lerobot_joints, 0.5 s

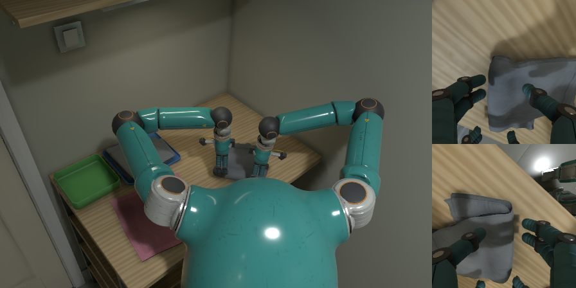R joints 121 53 -91 122 89 -71 -77, 416 -45 856, 10 6 -99, -99 14 -9, 52, tips 0 -35 146, 12 34 147, -12 34 147. L joints 104 56 -71 117 -94 83 75, 448 72 862, 8 -10 -99, 98 -16 10, 52, tips 0 36 146, 12 -34 146, -12 -34 146. Torso joints 395. Base. Camera -494 146 1820, 74 -3 -67, 0 -100 4
{"right_j1.pos": 121.1, "right_j2.pos": 52.9, "right_j3.pos": -90.9, "right_j4.pos": 121.8, "right_j5.pos": 89.1, "right_j6.pos": -71.0, "right_j7.pos": -76.8, "right_grip.pos": 41, "right_thumb_x.pos": 0.0, "right_thumb_y.pos": -34.9, "right_thumb_z.pos": 145.6, "right_index_x.pos": 11.5, "right_index_y.pos": 33.6, "right_index_z.pos": 146.6, "right_middle_x.pos": -11.5, "right_middle_y.pos": 34.0, "right_middle_z.pos": 147.0, "left_j1.pos": 104.0, "left_j2.pos": 56.5, "left_j3.pos": -71.0, "left_j4.pos": 117.4, "left_j5.pos": -93.8, "left_j6.pos": 83.0, "left_j7.pos": 75.0, "left_grip.pos": 42, "left_thumb_x.pos": 0.0, "left_thumb_y.pos": 35.6, "left_thumb_z.pos": 145.7, "left_index_x.pos": 11.5, "left_index_y.pos": -33.9, "left_index_z.pos": 146.4, "left_middle_x.pos": -11.5, "left_middle_y.pos": -34.0, "left_middle_z.pos": 146.4, "t1.pos": 394.8, "forward.pos": 0.0, "left.pos": 0.0, "turn_left.pos": 0.0}

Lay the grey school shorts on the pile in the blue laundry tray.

{"right_j1.pos": 120.2, "right_j2.pos": 51.5, "right_j3.pos": -91.6, "right_j4.pos": 122.5, "right_j5.pos": 86.5, "right_j6.pos": -70.5, "right_j7.pos": -73.5, "right_grip.pos": 41, "right_thumb_x.pos": 0.0, "right_thumb_y.pos": -34.7, "right_thumb_z.pos": 145.5, "right_index_x.pos": 11.5, "right_index_y.pos": 33.7, "right_index_z.pos": 146.5, "right_middle_x.pos": -11.5, "right_middle_y.pos": 34.1, "right_middle_z.pos": 146.9, "left_j1.pos": 101.9, "left_j2.pos": 57.5, "left_j3.pos": -71.7, "left_j4.pos": 121.0, "left_j5.pos": -96.5, "left_j6.pos": 81.7, "left_j7.pos": 77.3, "left_grip.pos": 41, "left_thumb_x.pos": 0.0, "left_thumb_y.pos": 35.5, "left_thumb_z.pos": 145.7, "left_index_x.pos": 11.5, "left_index_y.pos": -34.0, "left_index_z.pos": 146.3, "left_middle_x.pos": -11.5, "left_middle_y.pos": -34.5, "left_middle_z.pos": 146.2, "t1.pos": 394.8, "forward.pos": 0.0, "left.pos": 0.0, "turn_left.pos": 0.0}
